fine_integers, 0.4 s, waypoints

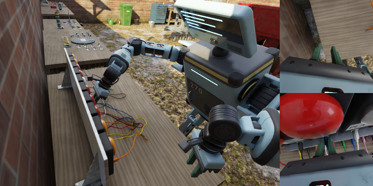R 667 -264 133, 57 0 -82, 0 -100 0, 12. L 468 290 226, 8 -3 -100, -42 -91 0, 32. Base. Camera 779 420 686, -43 -70 -57, -88 47 9
66676,-26353,13332,29952,-25,9454,1189,46792,29041,22604,30486,-6799,1309,3178,0,0,0

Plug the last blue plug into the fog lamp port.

66276,-26254,13428,29970,-26,9413,3189,46648,29083,22661,30488,-6798,1334,3178,-30,2,-4
